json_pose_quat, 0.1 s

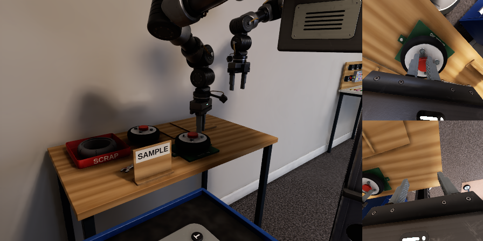R 440 -300 1066, 0 0 -100, -26 -96 0, 70. L 438 22 937, 0 0 -100, -17 99 0, 19. Base. Camera -46 770 1255, 59 -75 -30, -79 -62 1
{"right": {"position": [0.440, -0.300, 1.066], "rotation": [0.000, -0.991, 0.133, 0.000], "gripper": 0.070}, "left": {"position": [0.438, 0.022, 0.937], "rotation": [0.001, -0.084, 0.996, 0.000], "gripper": 0.019}, "base": [0.000, 0.000, 0.000]}

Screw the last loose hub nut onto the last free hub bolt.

{"left": {"position": [0.482, 0.048, 0.938], "rotation": [0.001, -0.153, 0.988, 0.000], "gripper": 0.023}}
